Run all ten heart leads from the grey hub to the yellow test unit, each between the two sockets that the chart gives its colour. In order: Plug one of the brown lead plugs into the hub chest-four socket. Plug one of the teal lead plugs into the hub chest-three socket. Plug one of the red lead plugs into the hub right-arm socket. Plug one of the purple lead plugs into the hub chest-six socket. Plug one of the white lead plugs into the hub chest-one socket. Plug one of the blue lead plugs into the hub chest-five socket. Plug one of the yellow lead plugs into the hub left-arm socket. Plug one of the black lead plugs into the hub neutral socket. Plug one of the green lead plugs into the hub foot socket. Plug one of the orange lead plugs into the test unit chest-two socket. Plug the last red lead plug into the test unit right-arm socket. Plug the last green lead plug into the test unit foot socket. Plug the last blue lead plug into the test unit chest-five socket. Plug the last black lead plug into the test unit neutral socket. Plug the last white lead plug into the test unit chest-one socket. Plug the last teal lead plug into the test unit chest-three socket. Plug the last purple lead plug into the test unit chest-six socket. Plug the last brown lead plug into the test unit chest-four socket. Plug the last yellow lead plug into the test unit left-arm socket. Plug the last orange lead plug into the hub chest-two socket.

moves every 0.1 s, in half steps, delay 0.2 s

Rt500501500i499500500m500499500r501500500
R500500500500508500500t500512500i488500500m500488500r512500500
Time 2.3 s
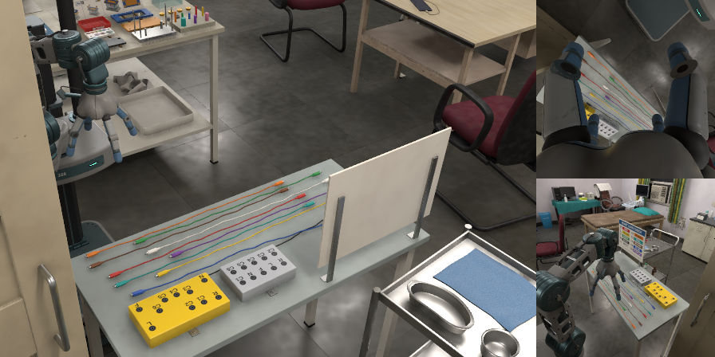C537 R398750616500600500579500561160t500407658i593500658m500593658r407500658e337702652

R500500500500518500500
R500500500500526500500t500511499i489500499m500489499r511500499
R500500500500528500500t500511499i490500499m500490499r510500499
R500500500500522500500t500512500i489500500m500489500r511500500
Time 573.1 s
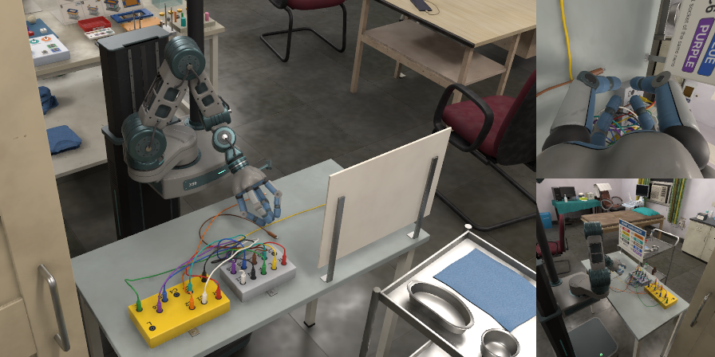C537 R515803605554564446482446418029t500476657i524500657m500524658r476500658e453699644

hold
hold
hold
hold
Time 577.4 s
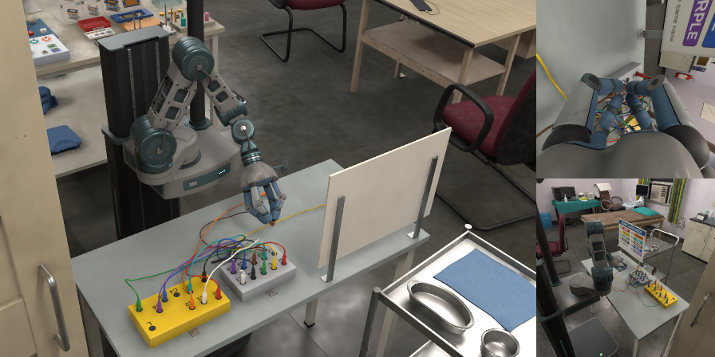C537 R515797597530566431456446429012t500482657i513500655m500513655r482500657e458698643

R515552456497526497500i496500498m500496498r509500496
R521554492498510494500t500505498r508500496
R518542512
R509528512
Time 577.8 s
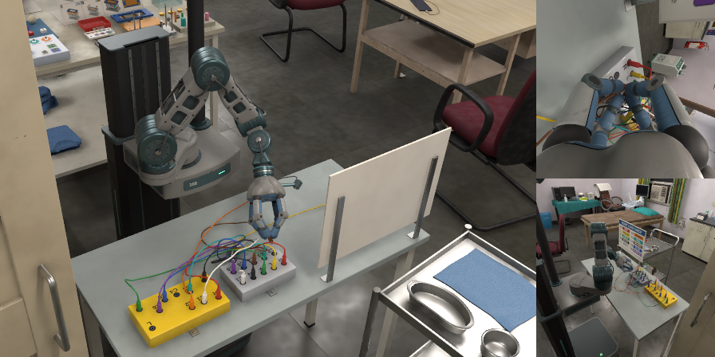C537 R516803585513565425440445442009t500482656i512500654m500511654r483500656e470704640

R503516503t500503499i500500501m500500501r505500498
Rt500501500i503500502m500503502r502500500
Ri502500501r502500499
R500500500502500499500
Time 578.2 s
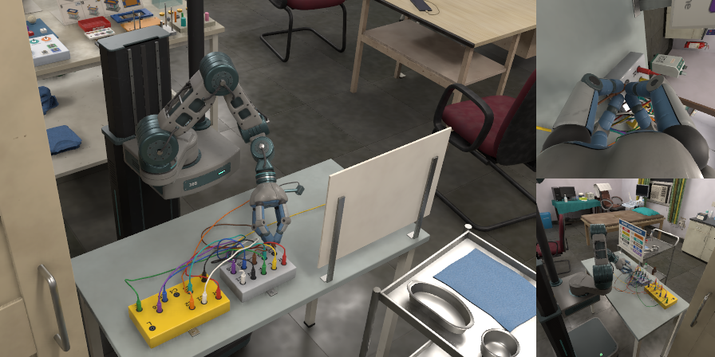C537 R518808587515564425440445442010t500482657i512500655m500511655r483500656e476708642

hold
hold
Rr503500499
Rt500500499i503500500m500502500r501500499
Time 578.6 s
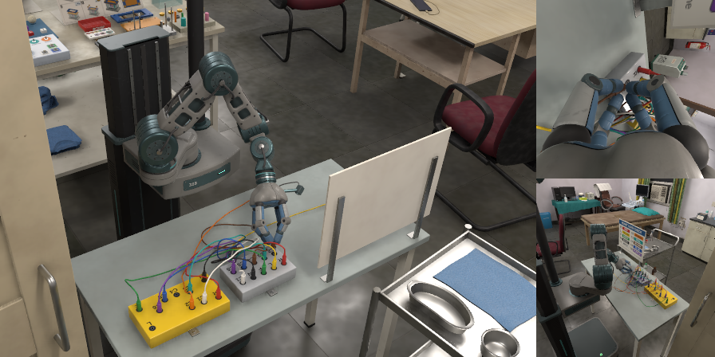C537 R518808587515565425439446441013t500482657i514500655m500513656r482500657e475708642

Rt500498500i506500501m500506501r498500500
Rt500496500i508500502m500509502r496500501
Rt500496501i507500502r496500501
hold
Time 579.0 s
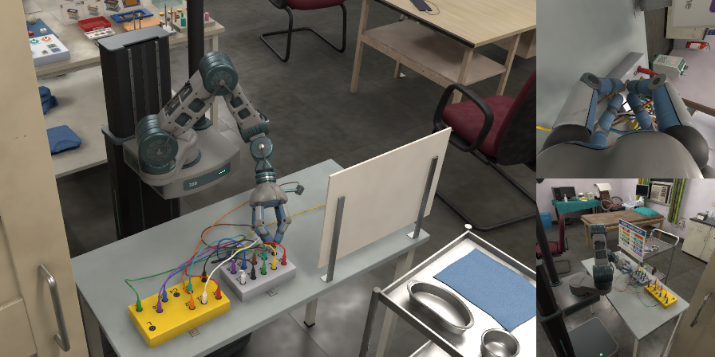C537 R518808587515565425439446441018t500480657i517500656m500517656r481500657e475708642

R498502501t500499500
R500508504
R498514507t500505500i495500500m500495500r503500501
R499518509
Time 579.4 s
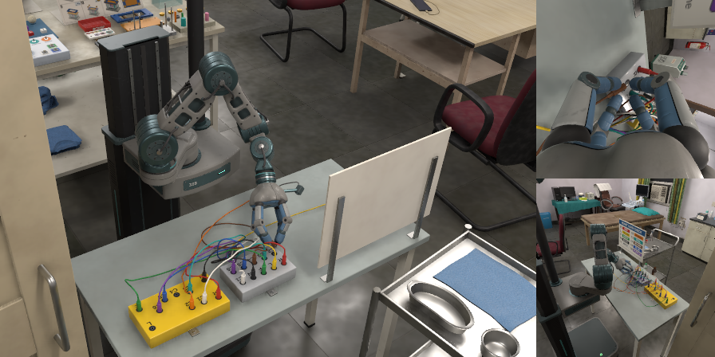C537 R518808587515565425439446442026t500477657i523500657m500522658r480500657e475708642

R501518508t500499500i495500500m500495500r501500502
R503516507i495500500m500495500r500500502
Ri495500500m500495500r499500503
Ri500500499m500495500r498500504
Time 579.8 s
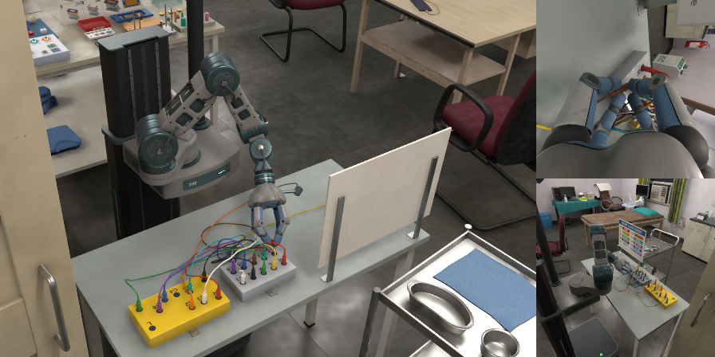C537 R517810588514564425439446442022t500476659i518500658m500517658r489500654e477709643

R503506503i502500500m500494500r497500504
R501506504m500494499r498500503
R502502506m500493499r499500503
R501496508m500492498r499500503
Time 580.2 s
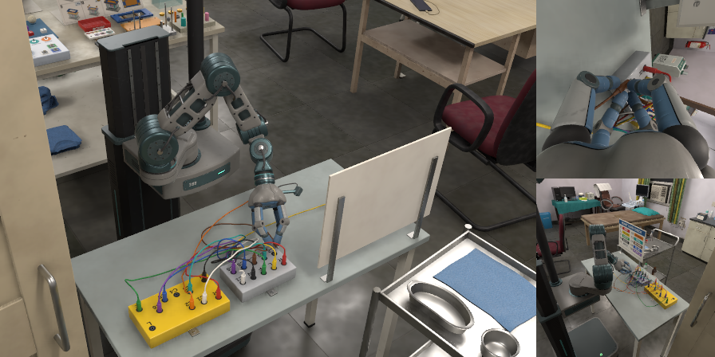C537 R517810589515564425439446442020t500474658i518500658m500514659r493500654e477710644

R502486510m500492498r500500503
R499470509t500505498i496500498m500492496r499500500
R498460507t500509496i490500495m500487492r506500495
R499472503t500510496i489500495m500485491r510500493
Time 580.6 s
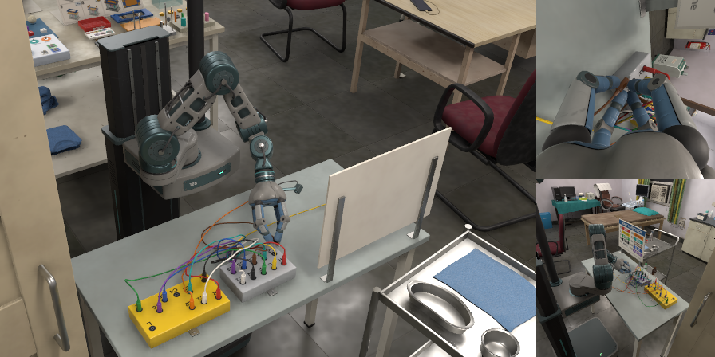C537 R517808590515565425440446441019t500474658i518500658m500513660r492500658e476709644

R500490500t500506497i496500498m500490494r506500496
Rt500506498i498500499m500490495r507500497
Ri497500499m500488494r508500496
Rt500508497i495500498m500486493r510500495
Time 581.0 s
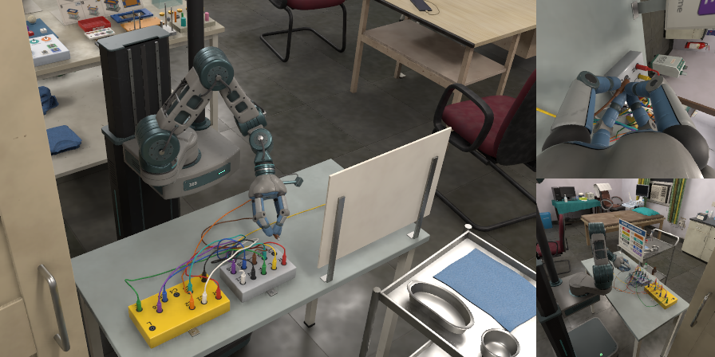C537 R517804591515565425440446441016t500476657i511500655m500511659r491500657e472705643

R496484500504502499500t500512495i489500494m500480488r517500490
R487454501512508498500t500518491i481500488m500472481r524500484
R467426498525518497500r524500483
R441412491533526498500t500518491i481500488m500471480r526500482
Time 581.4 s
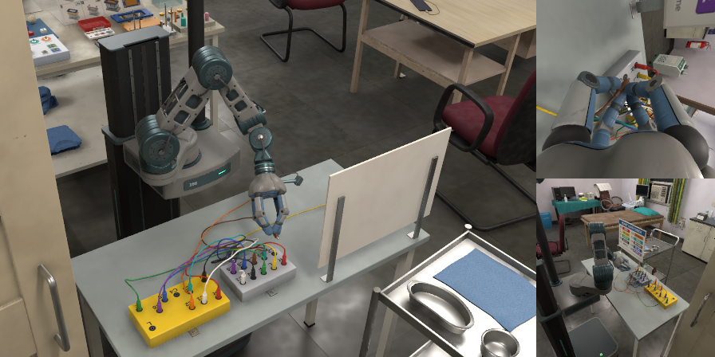C537 R516801591514566426439447441014t500477657i510500654m500510658r491500657e471704643

R424414482540530498500t500520489i478500485m500468476r529500479
R416426472540534499500t500523488i476500482m500465473r532500476
R415440462541536501500t500523487i475500481m500463471r533500474
R417452453541536501500
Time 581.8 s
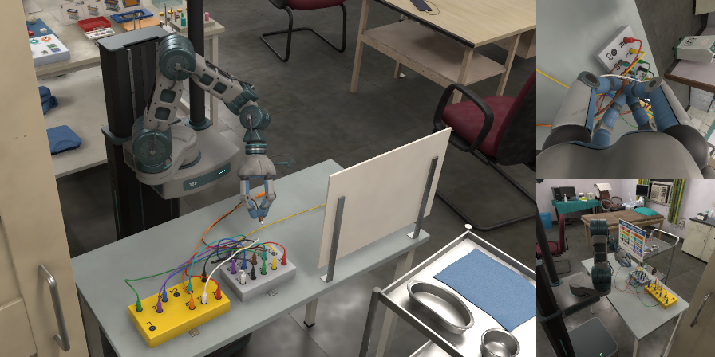C537 R504785589504582443427464443013t500478657i508500653m500510658r492500656e449694634

R420462443540536499500t500523487
R424472435540536498500
R428480429539536496500
R431488421539536496500
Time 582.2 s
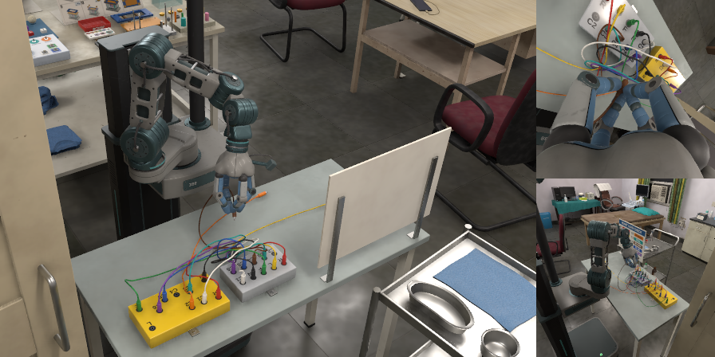C537 R486776580493595469413479455013t500478657i508500653m500510658r492500656e433691631

R434496412538536494500
R439506403538536492500
R446514409533530492500
R459518426526524494500e499536408
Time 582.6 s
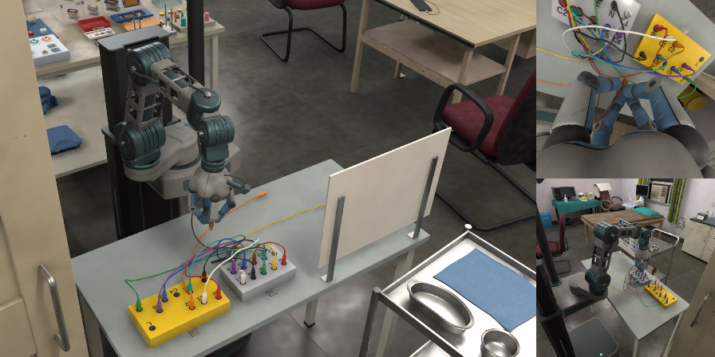C537 R472774564493600499404493474013t500478657i507500652m500510658r492500656e433693622

R471520442519518495500e498536417
R475520447516516496500
R476532438516514496500
R475554424513512495500
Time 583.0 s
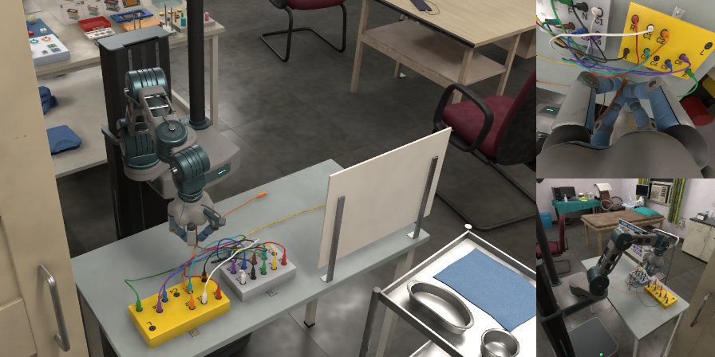C537 R464777550498598518400500490013t500478657i507500652m500510658r492500656e433700603

R477572423509508495500
R482572447
R491562476500502500500e484542474
R489548500
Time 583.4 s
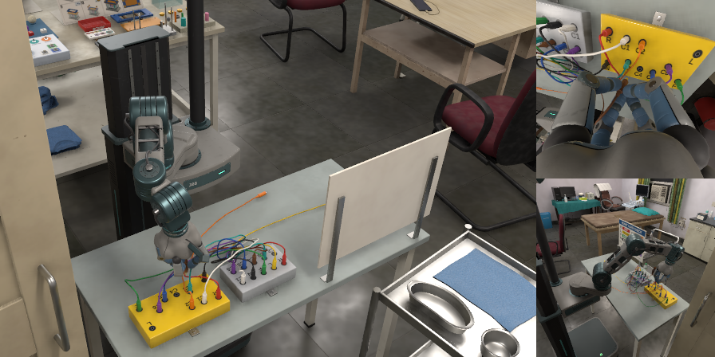C537 R459789536503596526400504498013t500478657i507500652m500510658r492500656e437709585

R485538510
R482530515
R484524515
R483518513
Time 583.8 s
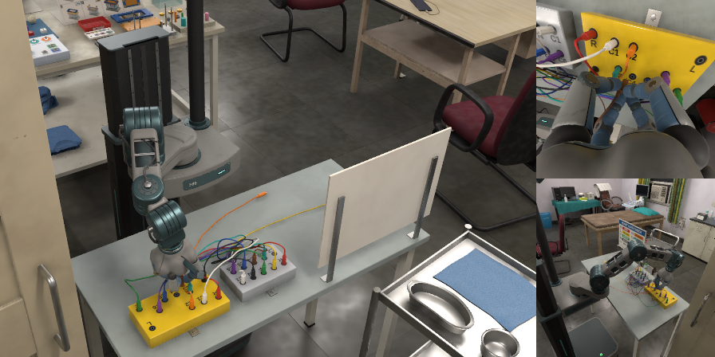C537 R457799536503596526400503499013t500478657i507500652m500510658r492500656e433715582

R488512509
R494506507
hold
hold
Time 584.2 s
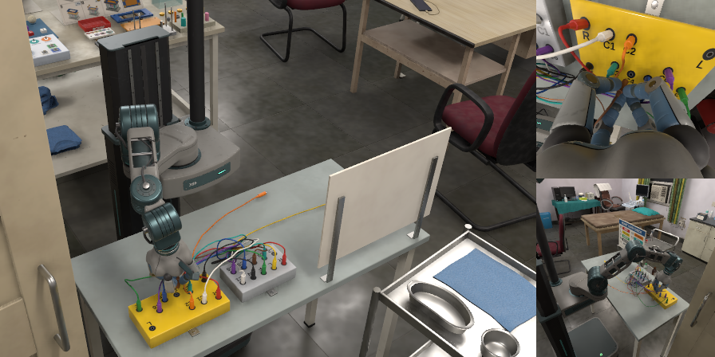C537 R454802538503597526400503499013t500478656i507500652m500510658r492500656e431715585

R498508494
R496514491t500526484i472500478m500460466r537500469
R499518492t500527484i471500477m500459465r538500468
R500514496
R500512494t500527484
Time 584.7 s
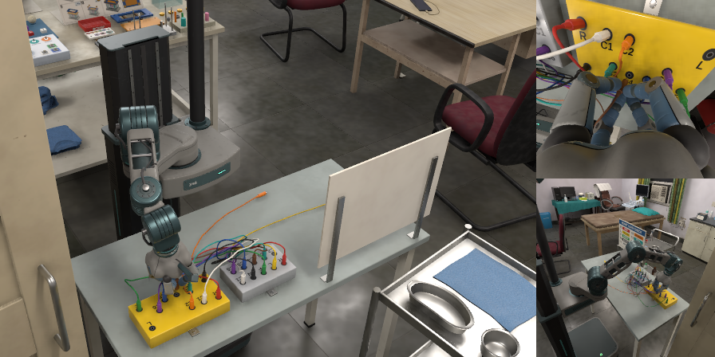C537 R453804537503597526400503499012t500478656i507500652m500509658r492500656e430716584

R498510490
R498508488
R498508488
R498512490
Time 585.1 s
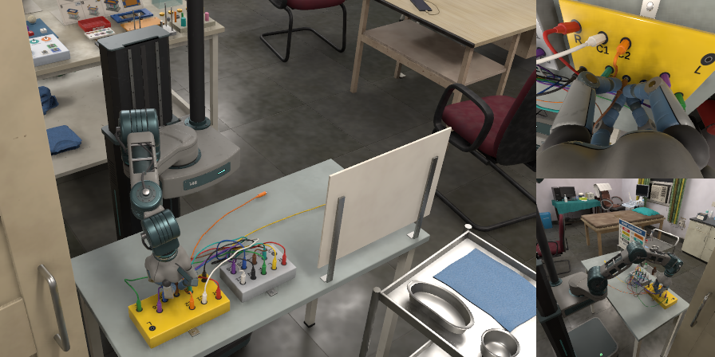C537 R453806536503597526400503498012t500478656i507500652m500509658r492500656e431718583

R500520494
R499526496
R499528496
hold
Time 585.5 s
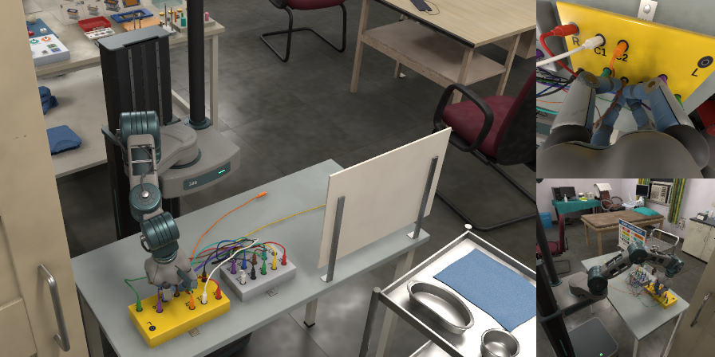C537 R453807535503596526400504498012t500478656i506500652m500510658r492500656e431719582

R499518498
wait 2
R504510499t500525486i476500481m500462469r534500472
R509502501t500516493i490500493m500479484r518500486
R513498501t500505499i508500503m500502496r496500498
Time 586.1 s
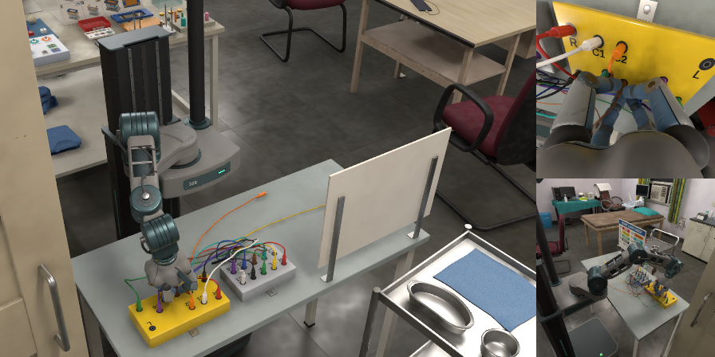C537 R453808535503597526400504498012t500478656i506500652m500510658r492500656e431719581

R515494501t500498501i518500505m500514499r484500501
R511484500496498500500t500491501i524500506m500522500r475500502e499494509
R504470500491500499500t500488501m500523500r476500501e492482523
R499456503480500499500t500491500m500518499r488500500e484466547
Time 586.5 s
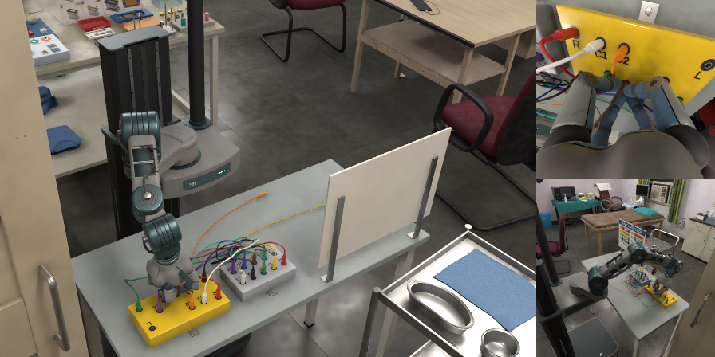C537 R455807535503597526400503499017t500478657i512500654m500514656r486500656e432719582

R501448504468500500500t500497500m500512499r499500500
R500438506457500499500t500501500m500507500
R498430507449502500500t500502500m500500501
R498428507447502501500m500493501r502500500
